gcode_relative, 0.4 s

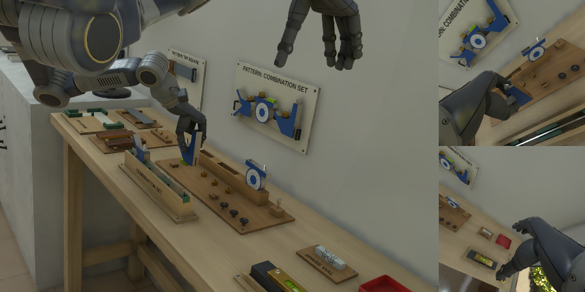R 411 -321 442, 0 0 -100, 100 0 0, 96, tips 15 -12 123, 21 106 124, 4 106 125, -13 107 122, -28 104 102. L 489 117 122, 0 0 -100, -100 0 0, 13, tips 15 -34 124, 23 -61 125, 6 -61 125, -10 -42 56, -22 -42 51. Base. Camera -96 -798 534, 56 75 -34, 82 -56 12

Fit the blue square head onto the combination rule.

T1 G91 G1 X0.0 Y-0.3 Z-0.1
T2 G91 G1 X-61.9 Y-55.2 Z-4.3 A0.0 B0.0 C0.0 S0.0
